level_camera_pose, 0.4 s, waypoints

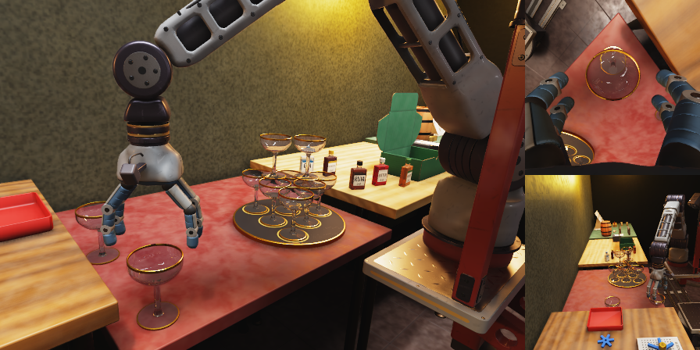R -162 254 501, 1 100 0, -100 1 0, 110, tips 18 -63 147, 18 63 147, -18 63 147, -18 -63 147. Camera 412, 1 28 96, 100 -5 0
R459564375501600500400501500110t500500500i500500500m500500500r500500500

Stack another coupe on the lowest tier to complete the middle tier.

R459565375501600500400501500110t500499500m500501500
